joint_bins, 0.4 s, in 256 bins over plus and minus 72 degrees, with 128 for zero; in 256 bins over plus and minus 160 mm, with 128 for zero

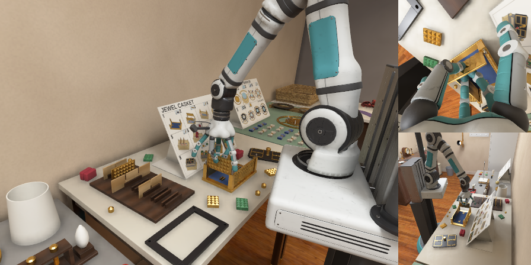R joints 25 9 136 6 37 77, 380 -129 112, -2 7 -100, -28 -96 -6, 5, tips 0 -10 146, 89 -29 145, 7 8 146, -6 8 146, -89 -29 145. Torso joints 665. Base. Camera 144 663 518, 35 -87 -35, -92 -38 5

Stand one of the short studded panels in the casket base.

128 140 128 130 116 126 0 128 128 128 128 128 128 128 128 128 128 128 128 128 128 128 128 128 128 128
